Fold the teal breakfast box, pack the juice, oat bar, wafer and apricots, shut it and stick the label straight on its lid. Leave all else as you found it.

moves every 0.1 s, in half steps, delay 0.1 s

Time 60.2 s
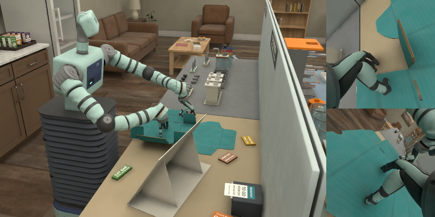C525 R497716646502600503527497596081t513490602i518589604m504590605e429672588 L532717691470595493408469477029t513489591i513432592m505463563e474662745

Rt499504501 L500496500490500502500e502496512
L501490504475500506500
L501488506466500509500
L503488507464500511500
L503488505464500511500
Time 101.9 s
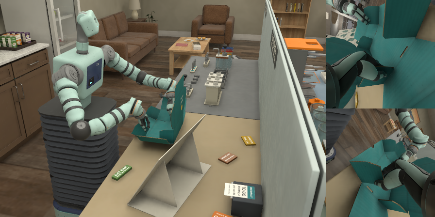C525 R474703629513599496527500596000t512534603i517543604m501544604e405669563 L513710681534594491526500597000t512467604i518458605m504456605e460675761

R543522486512500551500
R532522491
R524522492
R521524493
R517526493
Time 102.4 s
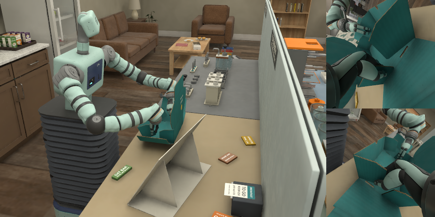C525 R483708626483598504527500596000t513534603i517543605m501544605e421665571 L513710680534594491526500597000t513466604i518457606m504456605e460675761

R515526494
R511522496
R507516497
R502510498 Lt507471484m500506497
Rt502527486
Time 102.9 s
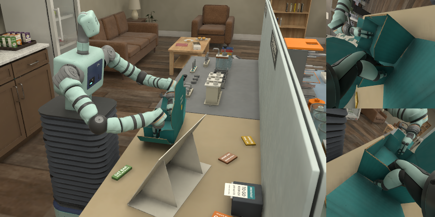C525 R486712625483598504527500596000t513533604i517543604m501544605e422666574 L513710680534594491526500597000t513466604i518457606m504456605e460675761

hold
hold
R500504498500500500500 L500502498500500500500
L499502496499500496500
R500506498 L496504497496500487500
R501506496 L496504499495500477500
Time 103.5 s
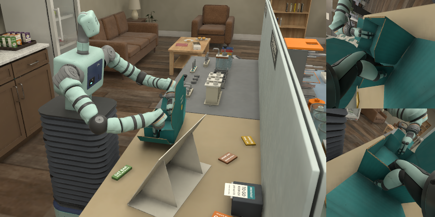C525 R486713625483598504526500596000t513533604i517543604m501544605e423667574 L512710680536593490526500597000t513466604i518457606m503457605e460675761

R499506496 L496504501494500473500
L496504501492500470500
R498506498500498498500 L494504501493500469500
R499506496t501521491i499486494m502492496 L494504501493500469500
R499506496t500507498i500495498m501498499 L496502499494500473500
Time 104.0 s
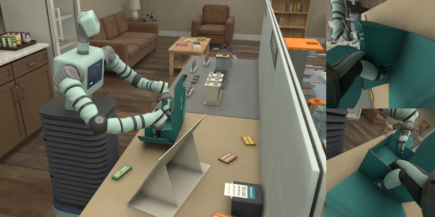C525 R487714624483598505526500597000t513533604i517543605m501544605e422667574 L512711680560579484526500597000t513467604i518457606m503456605e451682765

R498504498498500500500t500499500i499500500m500501500 L496502499495500477500
Ri499501500m500502500
R498500500t500501500i499499500m500500499
R498488500t500501500i500500499m500501500 L500504502501500496500
R498476500t500498499i500502499m499502500
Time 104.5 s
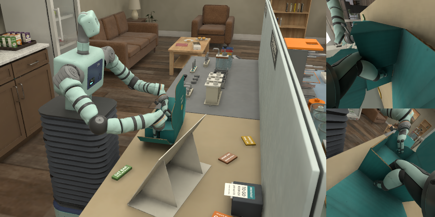C525 R487714624483598504526501597001t513531604i517545605m501545604e423667574 L512710680569570482526500597000t513467604i518458606m503457605e445686767

R498468500t500491499i500510499m500510500
R500462500500500498500t500496500i501506500m501504501
R503446494499500494500t500493501i501508501m501507501
R506428487498500490500m501504501 Li497527484
R508414477497500483500t500493501i500508501m501508500
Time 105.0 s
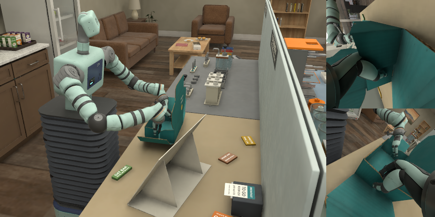C525 R487705623486599503526500597014t513525604i518552605m502552605e423663571 L512710680569570482525500597000t513467604i518458606m503457605e445686767

R508408465497500481500t500499500i500502500m501502500
R499422443502500484500t500495500i500506500m501506500
R488442421510500487500t500499500i500501500m501501500 Lt506471485
R478464407513500492500t500496500i500504500m500504500
R475480401515500496500t500499500i500501500m500501500
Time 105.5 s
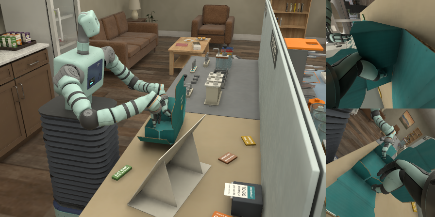C525 R487683607502600506526494596028t513519605i518560605m503560606e416653561 L512710680569570482525500597000t513467604i518458606m503457605e445686767

R474486397517500497500t500497500i500503500m500503500
R473490399517500497500t500498500i500501500
R475500403517500497500t500497500i500502500m500502500
R477516413517500497500
R485546443514500498500t500498500i500502500m500502500
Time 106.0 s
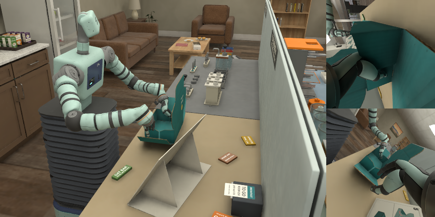C525 R480681580507597522525477594034t513516605i518562605m503563606e403651553 L512710680569570482525500597000t513467604i518458605m503457605e445686767

R491572468512500498500
R495584483510500498500t500498500i500502500m500502500
R495582491510500498500
R502562514510500498500t500497500i500503500m500503500
R508536540509500497500t500498500i500502500m500502500
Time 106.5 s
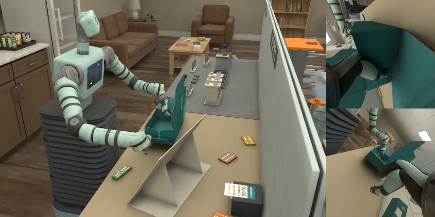C525 R478701573509593535524464590039t513514605i518565606m503565606e403661557 L512710680569570482525500597000t513467604i518458605m503457605e445686767

R512506554504500499500t500496500i500504500m500504500
R511482556t500498500i500502500m500502500
R509468548498500500500t500495500i500505500m500505500
R507466533496500499500
R503478519
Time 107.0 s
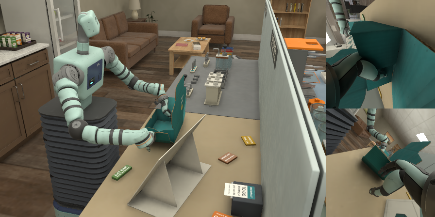C525 R482700586510593536524462590048t512509605i518570606m503570606e403665560 L512710680569570482525500597000t513467604i518458605m503457605e445686767

hold
hold
hold
R507476531510500498500
R514456563519500497500
R518458578523500495500
